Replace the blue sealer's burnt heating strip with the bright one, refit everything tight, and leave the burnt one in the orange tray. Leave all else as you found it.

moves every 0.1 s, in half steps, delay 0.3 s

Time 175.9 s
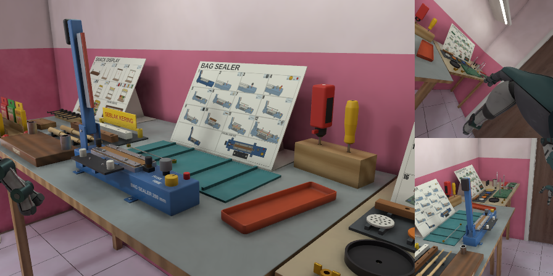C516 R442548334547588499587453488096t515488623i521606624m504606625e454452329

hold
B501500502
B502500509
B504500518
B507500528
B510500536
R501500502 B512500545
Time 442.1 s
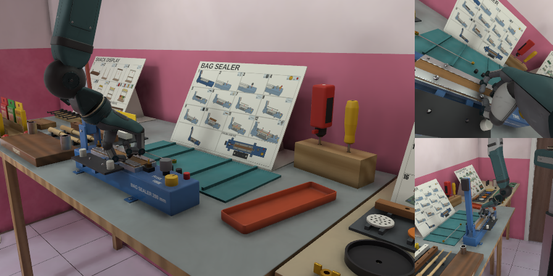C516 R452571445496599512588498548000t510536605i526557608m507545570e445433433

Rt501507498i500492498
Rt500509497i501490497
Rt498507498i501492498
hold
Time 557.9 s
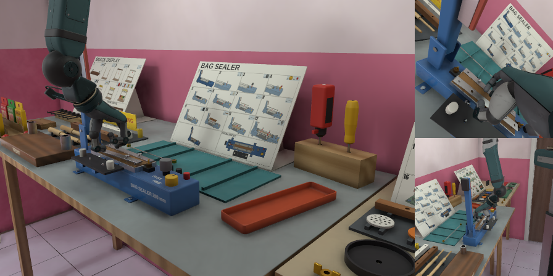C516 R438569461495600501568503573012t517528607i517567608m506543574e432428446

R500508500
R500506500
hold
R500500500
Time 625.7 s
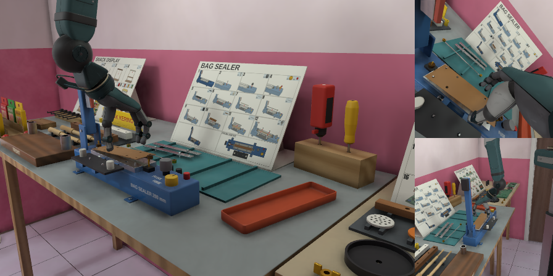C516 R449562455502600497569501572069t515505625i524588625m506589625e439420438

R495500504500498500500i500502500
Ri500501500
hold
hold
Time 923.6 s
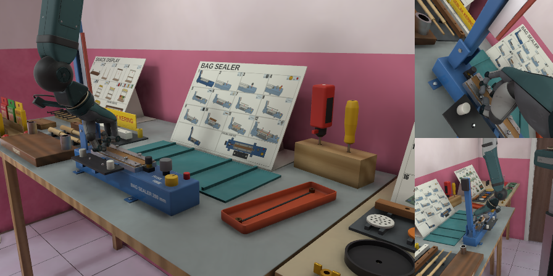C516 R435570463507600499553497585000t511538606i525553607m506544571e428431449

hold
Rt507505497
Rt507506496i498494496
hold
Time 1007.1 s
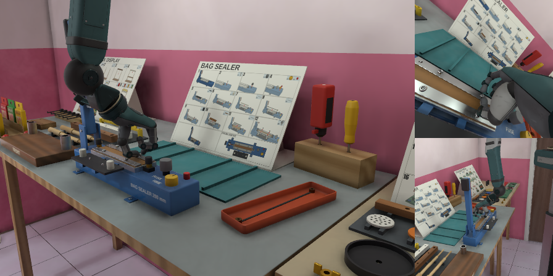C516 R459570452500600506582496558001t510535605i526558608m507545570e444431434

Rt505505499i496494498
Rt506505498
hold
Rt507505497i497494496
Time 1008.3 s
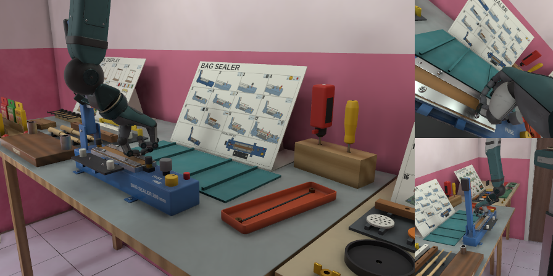C516 R459570452500600507582496558000t517536606i519555609m507545570e444431434

Rt497498500i502503500
Rt493499500i506500500
Rt491501500i508497500
Rt493502500i507496500
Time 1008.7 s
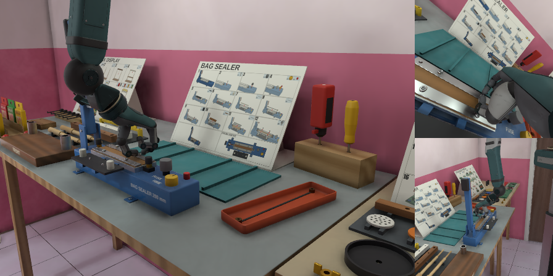C516 R459570452500600506582496558002t519534605i519559608m507545570e444431434

Rt497504500i502495500
Rt502506499i497493498
Rt506508498i495491497
Rt506506499
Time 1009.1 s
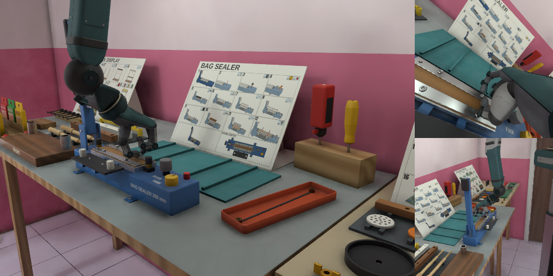C516 R459570452500600506582496558001t510535605i526557608m507545570e444431434

hold
Rt506505498i496494497
Rt506505497i496495496
hold
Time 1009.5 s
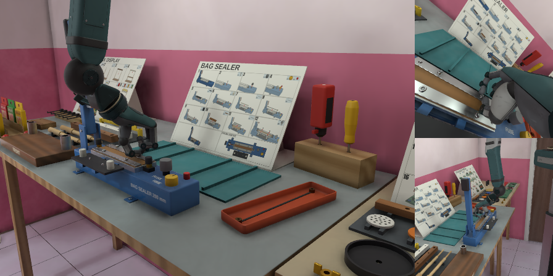C516 R459570452500600507582496558000t511538606i525553608m507545570e444431434

Rt506506496i496494496
Rt506506496
hold
Ri500494496
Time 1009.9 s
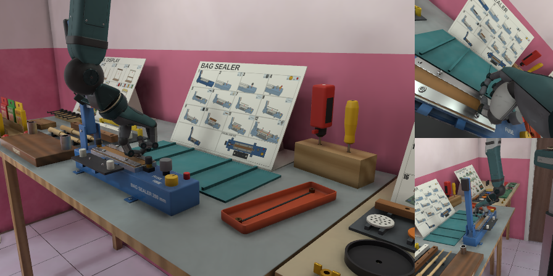C516 R459570452500600507582496558000t514537606i523554609m507545570e444431434

Rt501499499i500501499
Rt501498499i499504499
Rt501497500i499505500
Rt499498500i501504500
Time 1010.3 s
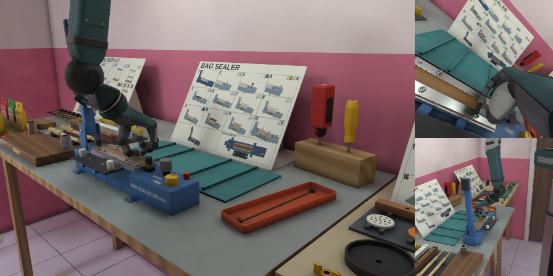C516 R459570452500600507582496558000t518536606i519555609m507545570e444431434

Rt495499500i505501500
Rt491501500i508498500
Rt491502500i508496500
Rt495503500i504495500
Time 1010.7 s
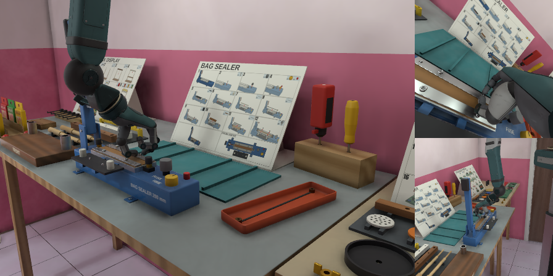C516 R459570452500600506582496558003t518534605i518559608m507545570e444431434

Rt501505499i499494498
Rt505508498i495492497
Rt506508498i495492497
Rt505504499i496494498
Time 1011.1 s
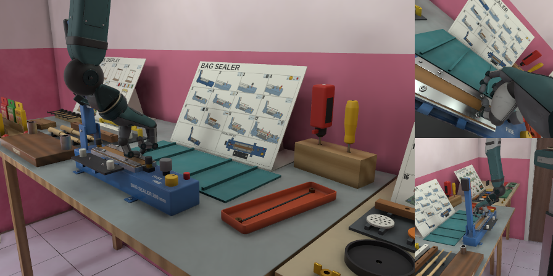C516 R459570452500600506582496558000t509536605i527556608m507545570e444431434

hold
Rt506505497i497494496
hold
Rt506506497i498494496
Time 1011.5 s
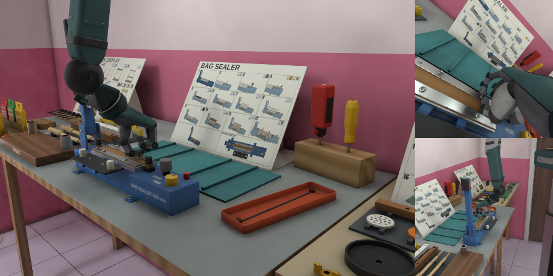C516 R459570452500600507582496558000t511539606i524554609m507545570e444431434

Ri498494496
Rt506506496
Rt506507496
hold
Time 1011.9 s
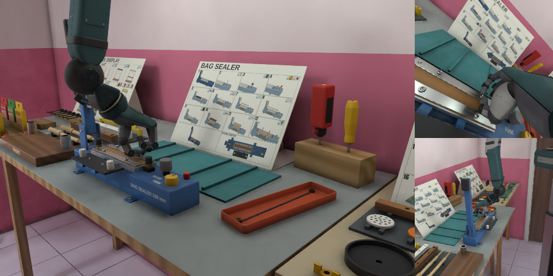C516 R459570452500600507582496558000t513537606i522555609m507545570e444431434

Rt502498499i499502499
Rt502497499i499505499
Rt501497500
Rt496498500i503503500
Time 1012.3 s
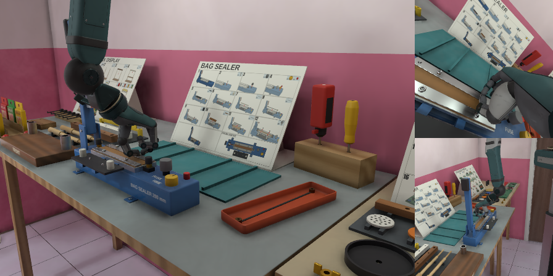C516 R459570452500600507582496557000t517537606i519555609m507545570e444431434

Rt493500500i507499500
Rt490501500i508497500
Rt493502500i506496500
Rt498504500i501495499
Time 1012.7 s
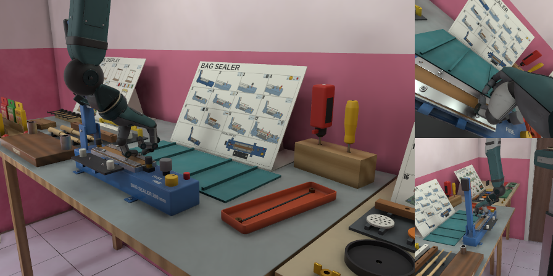C516 R459570452500600506582496558003t518534605i519560608m507545570e444431434

Rt504507499i497492498
Rt506509498i495491497
Rt506505499i496494498
hold
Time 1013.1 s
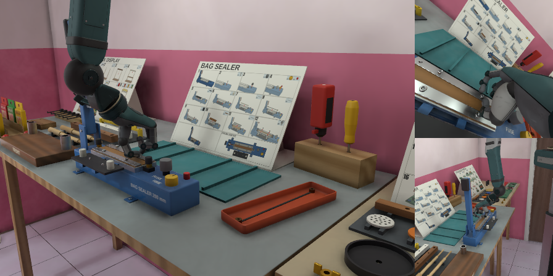C516 R459570452500600506582496558000t509537605i527555607m507545570e444431434

Rt506505497
Rt506505497i496494496
Rt506505497
Rt507506496i497494496
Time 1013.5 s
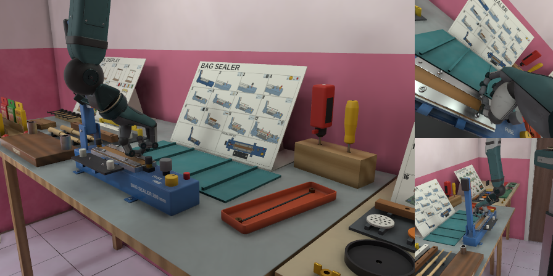C516 R459570452500600507582496558000t511538606i525553609m507545570e444431434

Ri499494496
Rt505507496
hold
Rt502499499i499501499
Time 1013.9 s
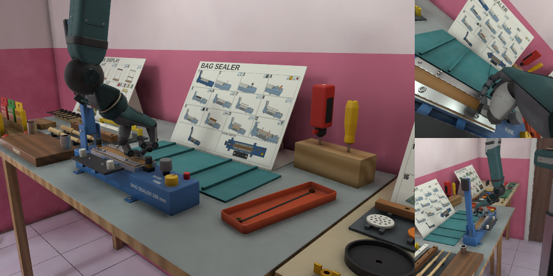C516 R459570452500600507582496558000t515537606i520555609m507545570e444431434

Rt502498499i499504499
Rt501497499i499505499
Rt498497500i502503500
Rt494499500i505501500
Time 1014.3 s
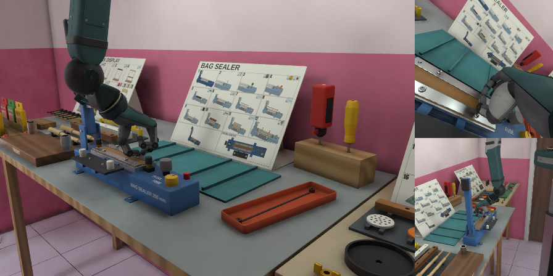C516 R459570452500600507582496558000t518536605i519556608m507545570e444431434

Rt491501501i508498501
Rt491502500i507497500
Rt496503500i503495500
Rt502506499i498493498
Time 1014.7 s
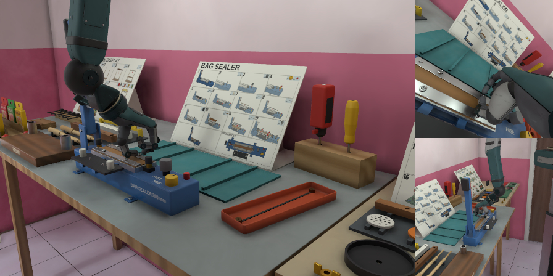C516 R459570452500600506582496558003t517534605i521559608m507545570e444431434

Rt506508498i495491497
Rt507507498
hold
Rt506505498
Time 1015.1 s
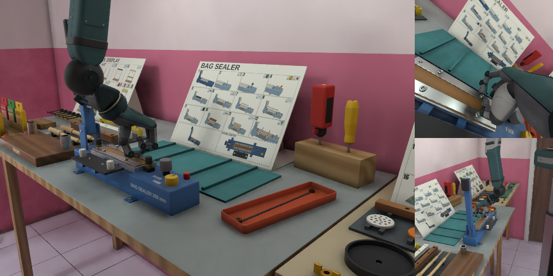C516 R459570452500600506582496558000t510537605i526554608m507545570e444431434

Ri497494496
Rt505505497i496494496
Rt505506497
Rt505506496
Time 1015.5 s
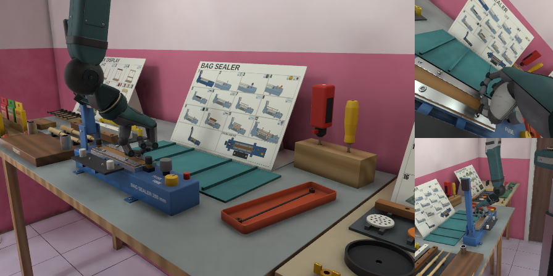C516 R459570452500600507582496558000t513538606i524554609m507545570e444431434

Rt505507496
hold
Rt502499499i499500499
Rt502498499i498503499
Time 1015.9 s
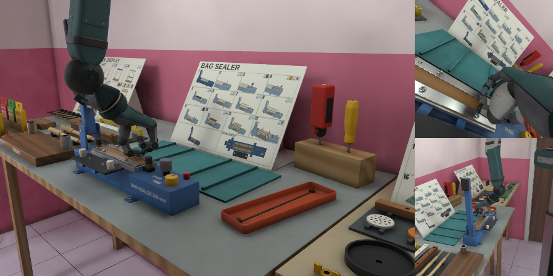C516 R459570452500600507582496558000t516537606i520555609m507545570e444431434

Rt502497499i498505499
Rt499497500i500504500
Rt495499500i504502500
Rt492500500i508499500
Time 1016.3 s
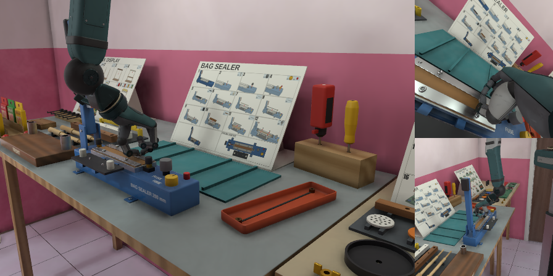C516 R459570452500600507582496558000t518536605i519556608m507545570e444431434

Rt491502501i508497500
Ri505496500
Rt500505500i500494499
Rt505508498i496492497
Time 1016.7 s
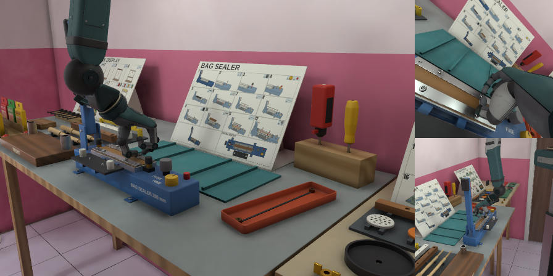C516 R459570452500600506582496558003t514534605i522559608m507545570e444431434

Rt506509497i495491497
Rt505505498
Ri496494497
Rt506505497
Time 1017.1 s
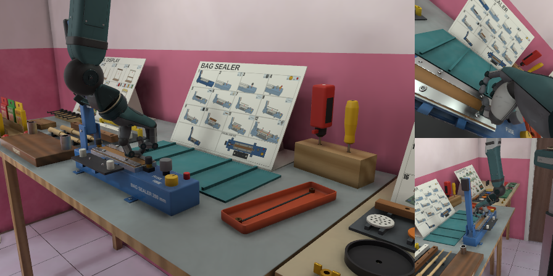C516 R459570452500600506582496558000t511538605i526553607m507545570e444431434

Rt506505497
Rt506506496
Rt506506496i498494496
hold
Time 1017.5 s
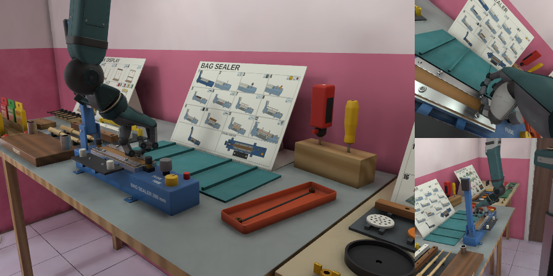C516 R459570452500600507582496558000t512537606i523554609m507545570e444431434

Rt505507496i498494496
hold
Rt502499499i498501499
Rt502497499i499504499
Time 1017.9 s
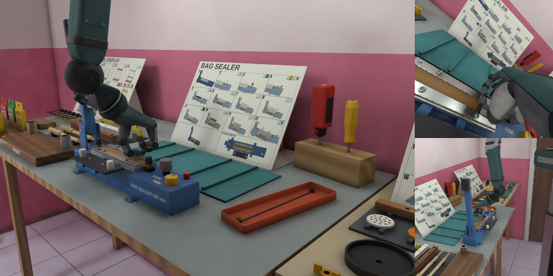C516 R459570452500600507582496558000t516537606i521555609m507545570e444431434

Rt501497499i500505499
Rt497498500i502503500
Rt493500500i506500500
Rt491501501i508497501
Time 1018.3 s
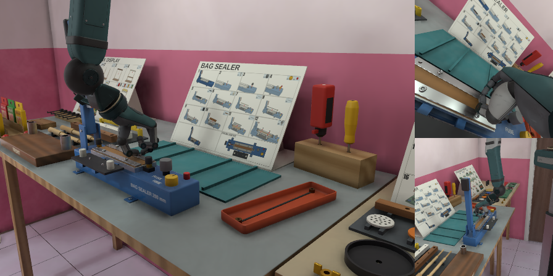C516 R459570452500600506582496558001t519535605i518557608m507545570e444431434

Rt492502501i506496500
Rt497503500i502495499
Rt502506499i497493498
Rt506508498i495492497
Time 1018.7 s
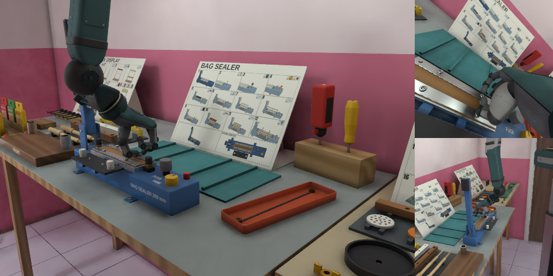C516 R459570452500600506582496558002t513535605i524558608m507545570e444431434

Rt506506499
Rt506505498
hold
Rt506505497
